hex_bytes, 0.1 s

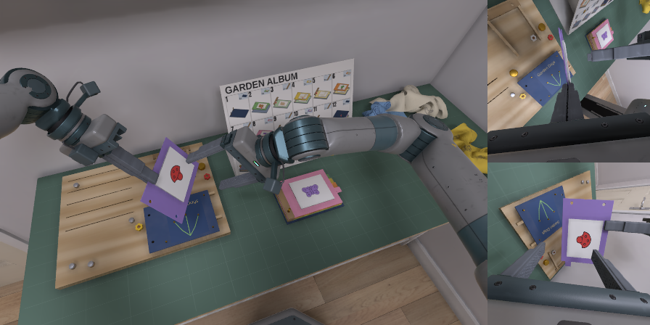R -78 531 343, -75 64 13, -62 -76 17, 104. L -202 498 305, 56 83 -7, 82 -56 -11, 1. Base. Camera 1522, 1 82 57, 100 -1 0

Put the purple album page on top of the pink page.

81C8448397CA8117C93077FF7F97FE800800800FFF800800800
